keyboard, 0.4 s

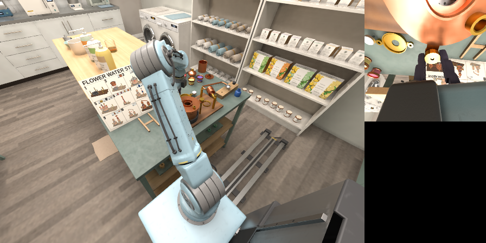R -20 505 673, -1 100 0, -49 0 -87, 26. Base. Camera 642, 0 75 66, 100 0 0

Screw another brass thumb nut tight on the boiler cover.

> d6 s8 e46 x26
